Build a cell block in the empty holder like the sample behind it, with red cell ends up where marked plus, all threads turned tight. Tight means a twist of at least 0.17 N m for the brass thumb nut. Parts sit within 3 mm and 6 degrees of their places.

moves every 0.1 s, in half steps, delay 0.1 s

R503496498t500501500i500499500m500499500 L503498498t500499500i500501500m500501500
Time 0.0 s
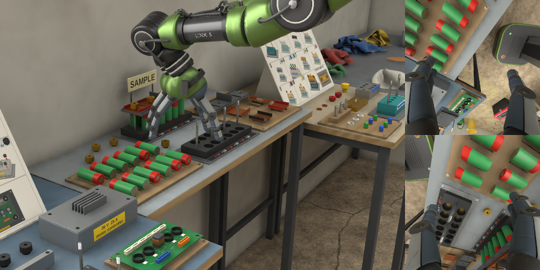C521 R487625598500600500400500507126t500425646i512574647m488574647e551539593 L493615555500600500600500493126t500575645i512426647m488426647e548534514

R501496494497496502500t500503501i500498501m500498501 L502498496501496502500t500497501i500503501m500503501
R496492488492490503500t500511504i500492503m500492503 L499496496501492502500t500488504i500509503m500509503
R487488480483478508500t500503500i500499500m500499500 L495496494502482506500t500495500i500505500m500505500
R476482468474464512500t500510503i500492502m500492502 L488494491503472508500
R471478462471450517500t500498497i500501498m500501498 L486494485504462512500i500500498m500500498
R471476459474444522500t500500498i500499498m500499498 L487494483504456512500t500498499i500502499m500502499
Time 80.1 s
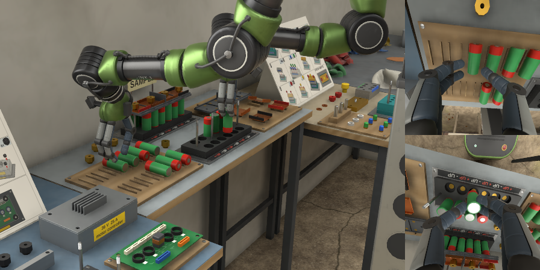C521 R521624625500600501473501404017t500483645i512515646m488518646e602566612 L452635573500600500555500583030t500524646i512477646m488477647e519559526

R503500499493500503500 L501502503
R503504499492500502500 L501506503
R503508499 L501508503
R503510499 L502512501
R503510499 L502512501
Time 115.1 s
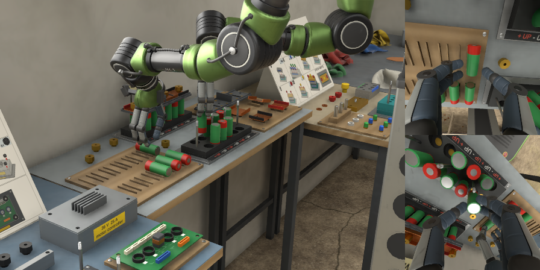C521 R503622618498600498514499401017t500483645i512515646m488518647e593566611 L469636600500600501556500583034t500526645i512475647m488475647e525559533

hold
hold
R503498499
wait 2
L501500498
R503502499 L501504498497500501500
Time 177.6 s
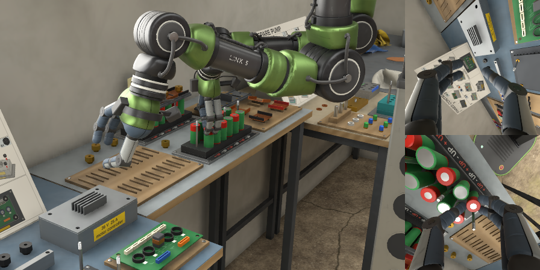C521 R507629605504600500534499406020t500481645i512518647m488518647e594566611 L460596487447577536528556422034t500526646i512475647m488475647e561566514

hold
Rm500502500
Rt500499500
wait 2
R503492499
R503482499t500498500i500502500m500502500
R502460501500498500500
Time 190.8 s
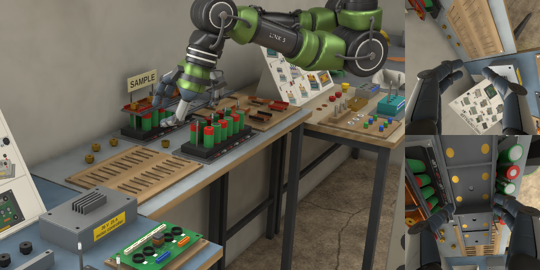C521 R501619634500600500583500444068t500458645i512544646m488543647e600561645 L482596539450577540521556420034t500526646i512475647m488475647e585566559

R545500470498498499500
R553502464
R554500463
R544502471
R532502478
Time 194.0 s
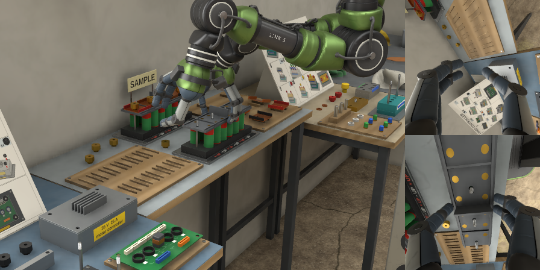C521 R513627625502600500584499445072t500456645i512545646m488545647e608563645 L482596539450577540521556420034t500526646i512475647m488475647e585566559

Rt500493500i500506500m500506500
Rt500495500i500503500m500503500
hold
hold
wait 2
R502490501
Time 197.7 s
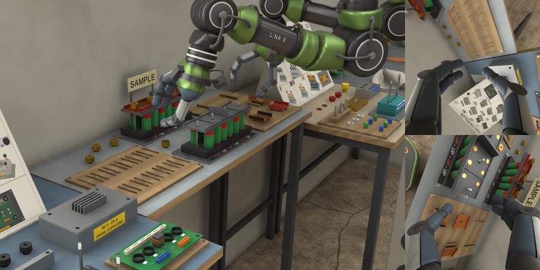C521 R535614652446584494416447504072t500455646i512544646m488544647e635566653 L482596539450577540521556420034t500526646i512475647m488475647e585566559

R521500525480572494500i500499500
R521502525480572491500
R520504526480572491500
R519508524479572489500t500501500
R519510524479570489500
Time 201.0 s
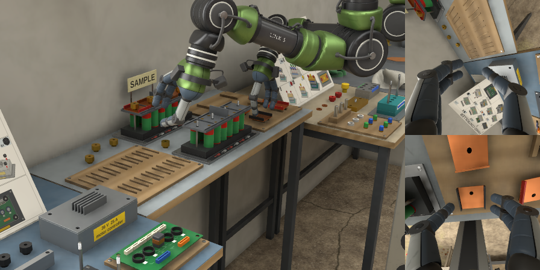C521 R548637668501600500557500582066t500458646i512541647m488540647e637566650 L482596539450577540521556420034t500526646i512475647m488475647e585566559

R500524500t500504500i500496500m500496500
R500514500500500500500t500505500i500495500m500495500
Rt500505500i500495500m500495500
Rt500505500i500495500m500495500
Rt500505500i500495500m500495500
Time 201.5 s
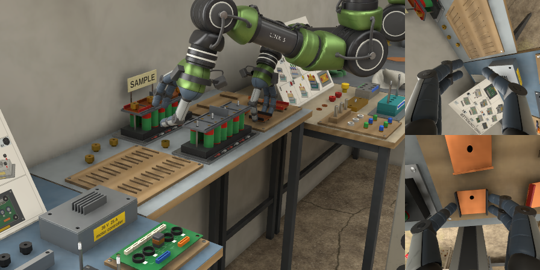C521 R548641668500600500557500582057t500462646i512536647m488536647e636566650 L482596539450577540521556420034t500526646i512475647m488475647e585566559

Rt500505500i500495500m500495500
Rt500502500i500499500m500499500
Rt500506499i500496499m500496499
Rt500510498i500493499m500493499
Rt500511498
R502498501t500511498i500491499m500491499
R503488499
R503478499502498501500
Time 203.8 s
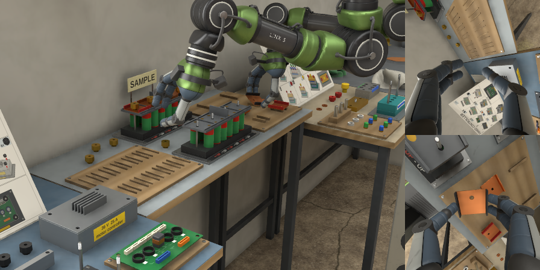C521 R545626664467593515453470583051t500465645i512534647m488534647e639566651 L482596539450577540521556420034t500526646i512475647m488475647e585566559

R494480490518428509500
R494480490519428508500
R492480489519428508500
R490480488520428509500
R490480488519426508500
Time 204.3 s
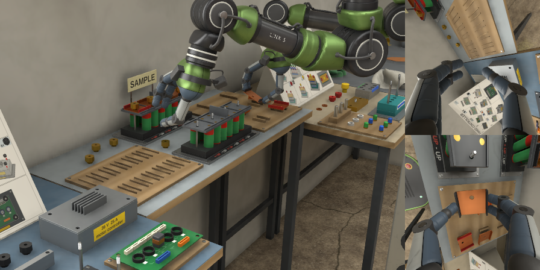C521 R543622662455589507421457543051t500465645i512534647m488534647e639566651 L482596539450577540521556420034t500526646i512475647m488475647e585566559

R490480488520426506500
R491482486518428505500
R491482486519428503500
R491484486519426503500
R490486485520426504500
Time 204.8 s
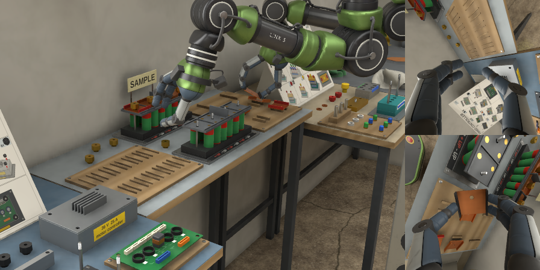C521 R540619659451587494413451497051t500465645i512534647m488534647e638566652 L482596539450577540521556420034t500526646i512475647m488475647e585566559

R490488485519426503500
R490488485520428501500
R490490485520428501500
R488492485521428500500
R488494485521426500500
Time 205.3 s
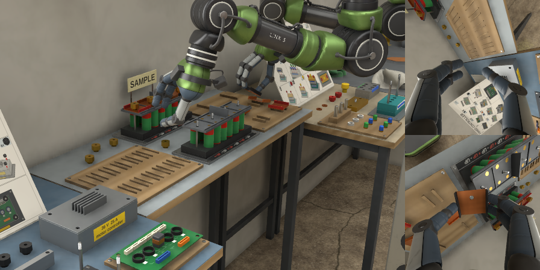C521 R537616656457588480433454442051t500465645i512534647m488534647e635566653 L482596539450577540521556420034t500526646i512475647m488475647e585566559

R488494485522426498500
R488496485522426498500
R488496485522428498500
R488498485522428498500
R490498485522428498500
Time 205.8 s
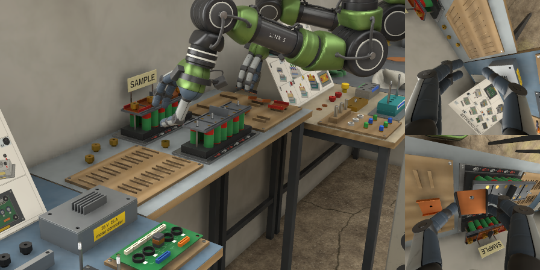C521 R534615652471592474473466410051t500465645i512534647m488534647e632566653 L482596539450577540521556420034t500526646i512475647m488475647e585566559

R488498485522428498500
R486496484522428498500
R486496484522428496500
R487496482524428497500
R487498482524428497500
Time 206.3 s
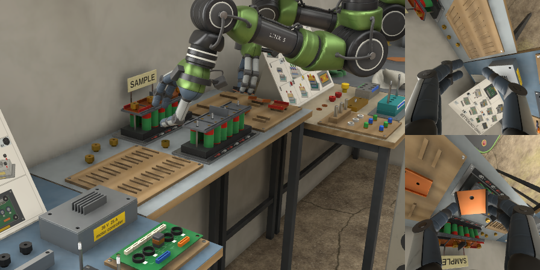C521 R532615649486597478523481404051t500465645i512534647m488534647e629566653 L482596539450577540521556420034t500526646i512475647m488475647e585566559

R485496481524428497500
R485496481524430497500
R485498481524432497500
R487500482522438498500
R491502486517452498500
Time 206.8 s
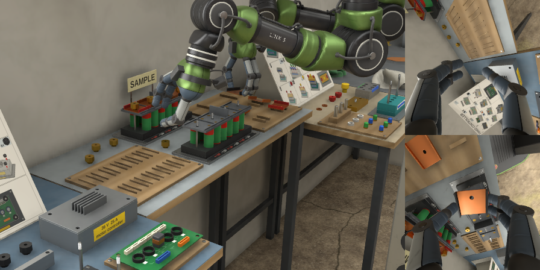C521 R528615645497600492568495426051t500465645i512534647m488534647e626566652 L482596539450577540521556420034t500526646i512475647m488475647e585566559

R494506490512466499500
R498508495
R502510496
R503508499
R503506499
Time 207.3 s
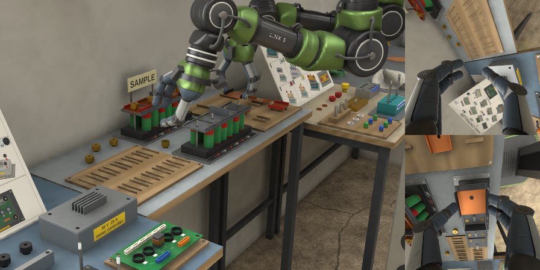C521 R527616644500600500583500445051t500465645i512534647m488534647e626566652 L482596539450577540521556420034t500526646i512475647m488475647e585566559

R502502501500500500500
hold
hold
hold
R503500499501500498500
R501500498505500496500
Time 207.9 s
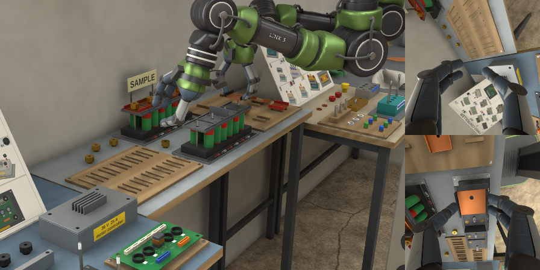C521 R527617644500600500583500445051t500465645i512534647m488534647e626566652 L482596539450577540521556420034t500526646i512475647m488475647e585566559

R499504497506500494500
R499506497
R501510498
R503510499
R504512502
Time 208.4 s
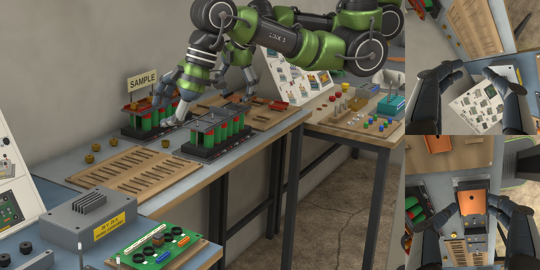C521 R526618643503600502583499445051t500465645i512534647m488534647e624566652 L482596539450577540521556420034t500526646i512475647m488475647e585566559

R504512502
R504512502
R503512499
R503512499
R503512499
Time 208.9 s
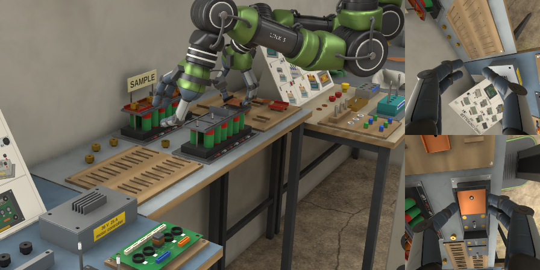C521 R526621643503600502583499445051t500465645i512534647m488534647e624566652 L482596539450577540521556420034t500526646i512475647m488475647e585566559

R502510501t500505499i500495499m500496499
Rt500499500i500499500m500499500
Rt500498500i500502500m500501500
Rt500498500i500503500m500503500
Rt500497500i500504500m500504500
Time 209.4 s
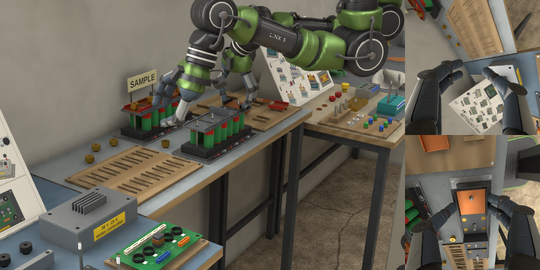C521 R526623643503600502583499445055t500463645i512535647m488535647e624566652 L482596539450577540521556420034t500526646i512475647m488475647e585566559

hold
hold
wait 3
R503492499
R504484502i500501500m500501500
R504470509
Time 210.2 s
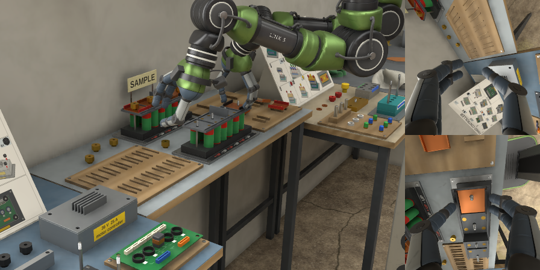C521 R526623643503600502583499445060t500461645i512538647m488538647e624566652 L482596539450577540521556420034t500526646i512475647m488475647e585566559

R505460521t500499500
R509460548502498501500i500501500m500501500
R511470574501498503500m500502500
R516490599t500499500i500501500
R519508610499498502500t500499500i500502500
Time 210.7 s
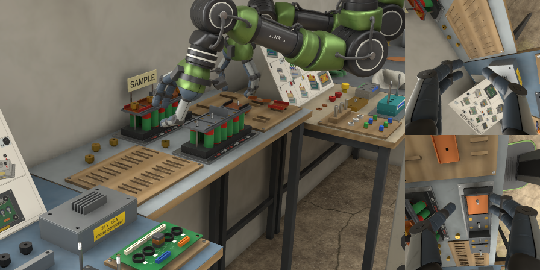C521 R527616652502600503584500445062t500460645i512539647m488539647e626566652 L482596539450577540521556420034t500526646i512475647m488475647e585566559

R519532610499496502500
R518552602498496504500t500499500i500501500
R519568593
R516572581499498502500
R512564563
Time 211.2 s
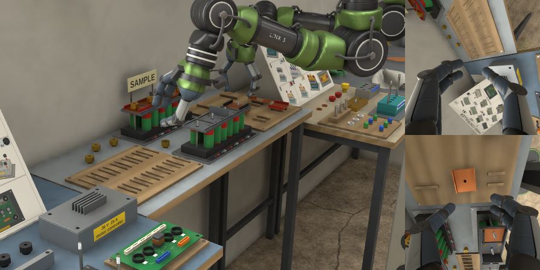C521 R531625673501600501585500447064t500459645i512540647m488540647e631566653 L482596539450577540521556420034t500526646i512475647m488475647e585566559

R509552543499500502500
R506534523
R504520509
hold
R503504499
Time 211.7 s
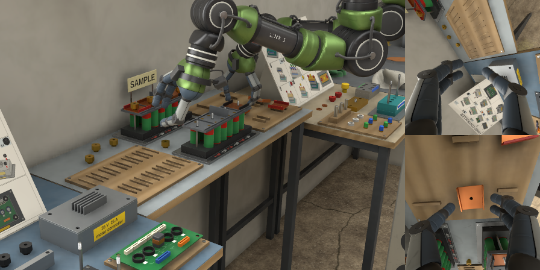C521 R532634681500600500585500447064t500459645i512540647m488540647e630566653 L482596539450577540521556420034t500526646i512475647m488475647e585566559

hold
hold
hold
R500502500
R498506499
R498514499500498500500
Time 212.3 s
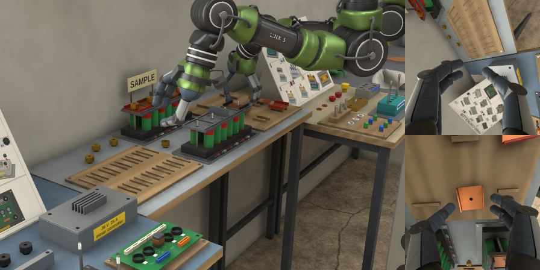C521 R532634681500600500585500447064t500459645i512540647m488540647e630566653 L482596539450577540521556420034t500526646i512475647m488475647e585566559

R496520498
R498526499
R500526500
R500522500
R503516499
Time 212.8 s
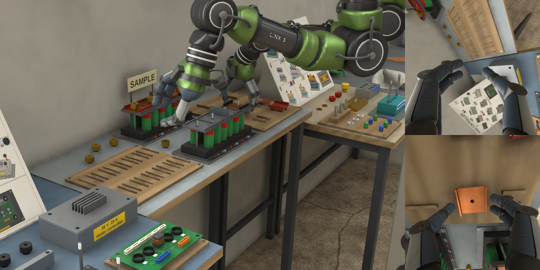C521 R531639680500600500585500448064t500459645i512540647m488540647e629566653 L482596539450577540521556420034t500526646i512475647m488475647e585566559

hold
R503504499
hold
Rt500504500i500496500m500496500
Rt500505500i500495500m500495500
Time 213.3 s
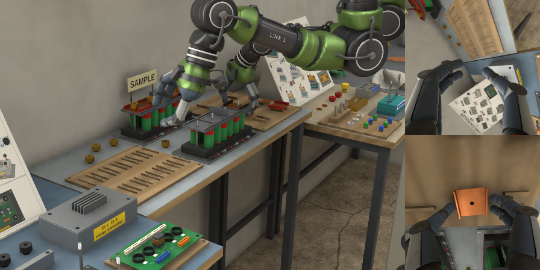C521 R531641680500600500585500448064t500459645i512540647m488540647e628566653 L482596539450577540521556420034t500526646i512475647m488475647e585566559

Rt500505500i500495500m500495500
Rt500505500i500495500m500495500
Rt500505500i500495500m500495500
Rt500501500i500495500m500495500
Rt500503500i500498500m500498500
Rt500507499i500496499m500496499
Rt500512498i500493499m500494499
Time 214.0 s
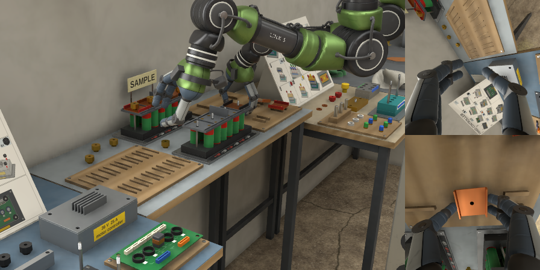C521 R531641680500600500585500448053t500464646i512534647m488534647e628566653 L482596539450577540521556420034t500526646i512475647m488475647e585566559

Rm500493499
R502498501t500511498i500491499m500491499
R503490499i500491498
R501476498
R497454489
R492432476
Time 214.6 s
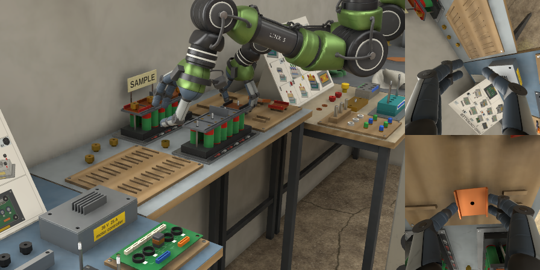C521 R531639680500600500585500448051t500465645i512534647m488534647e629566653 L482596539450577540521556420034t500526646i512475647m488475647e585566559

R483412455500502500500
R475400435502502501500
R469404418502504501500
R465418403
R464444388
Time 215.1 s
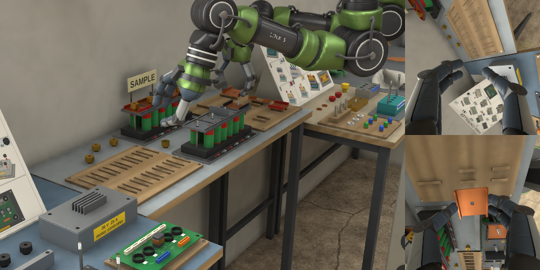C521 R527623671500600501585501447051t500465645i512534647m488534647e628566653 L482596539450577540521556420034t500526646i512475647m488475647e585566559

R462466378498502499500
R462484371
R460492370
R460496370498500499500
R461498373
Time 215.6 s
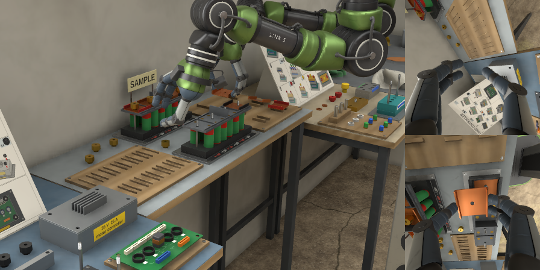C521 R518615643500600501584501446051t500465645i512534647m488534647e618565651 L482596539450577540521556420034t500526646i512475647m488475647e585566559

R461498380497502501500
R465498391
R474500416
R485502442
R494506472
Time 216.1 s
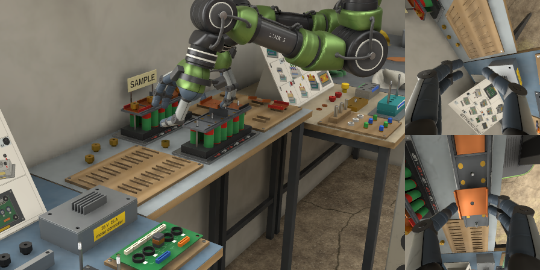C521 R510616620500600501583500445051t500466645i512534647m488534647e605563643 L482596539450577540521556420034t500526646i512475647m488475647e585566559

R501508489
R503508499
hold
R502502501
hold
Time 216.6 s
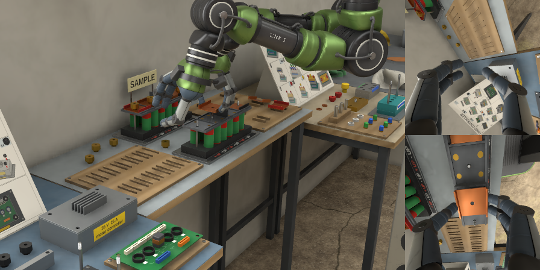C521 R509617618500600500583500445051t500466645i512534647m488534647e604562642 L482596539450577540521556420034t500526646i512475647m488475647e585566559

hold
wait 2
R504498502498502499500
R502500501496502498500
R502502501
R502506501
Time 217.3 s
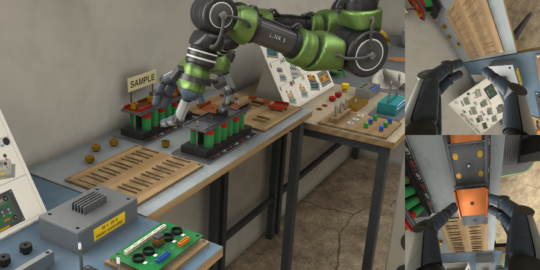C521 R509617618501600499583499444051t500466645i512534647m488534647e603562642 L482596539450577540521556420034t500526646i512475647m488475647e585566559

R502508501497500501500
R502510501
R504512502
R504512502
R504512500
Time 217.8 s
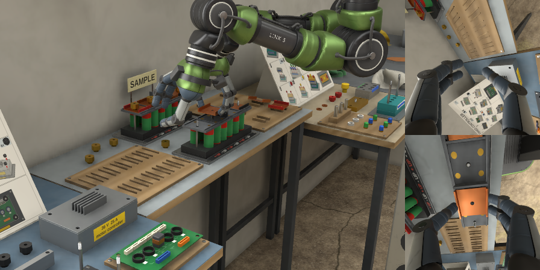C521 R509619618501600498583498444051t500466645i512534647m488534647e603562642 L482596539450577540521556420034t500526646i512475647m488475647e585566559

R503510499
R503510499
R502510501
R502508501t500505499i500496499m500496499
Rt500501500i500499500m500499500
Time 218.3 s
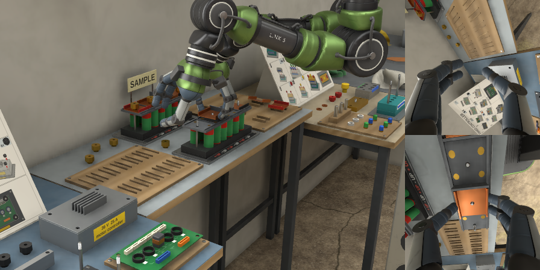C521 R509622617501600498583498444051t500466645i512534647m488534647e603562642 L482596539450577540521556420034t500526646i512475647m488475647e585566559

Rt500498500i500501500m500502500
Rt500497500i500503500m500503500
Rt500496500i500504500m500504500
Rt500497500
hold
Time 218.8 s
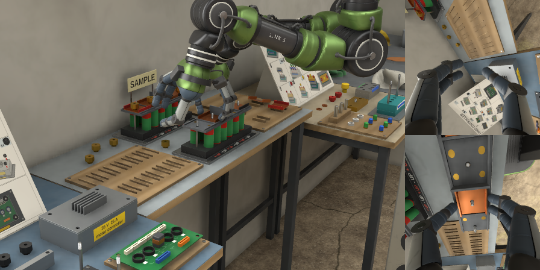C521 R509623617501600498583498444057t500462645i512537647m488537647e603562642 L482596539450577540521556420034t500526646i512475647m488475647e585566559

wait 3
R504492502
R505484503
R510470512500504500500
R518462525500512500500
R537464554501526498500
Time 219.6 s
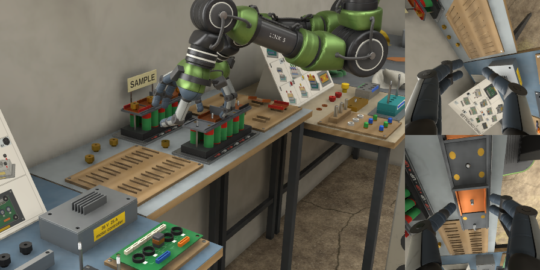C521 R510621618501600498583498444061t500461645i512538647m488538647e604562642 L482596539450577540521556420034t500526646i512475647m488475647e585566559

R557474580501540498500
R573484602501550498500
R582492611499554497500t500499500i500501500m500501500
R583496612499556497500
R582500614502558496500
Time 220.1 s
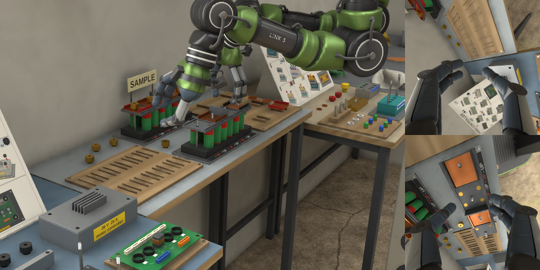C521 R520615634501600497565497424061t500460645i512538647m488539647e614565648 L482596539450577540521556420034t500526646i512475647m488475647e585566559

R582504614502562496500
R582514614501564498500t500499500i500501500m500501500
R583528609501562498500
R582540606502560496500
R581546604504560497500
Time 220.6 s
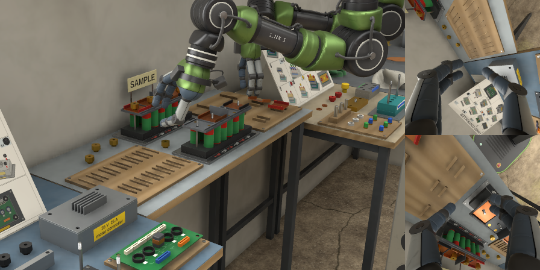C521 R537617658501600496525496403063t500459645i512539647m488539647e627566653 L482596539450577540521556420034t500526646i512475647m488475647e585566559

R583546605504560497500i500501500
R582542606504560500500
R582536606504560500500
R579530603506558501500
R574526596507552499500
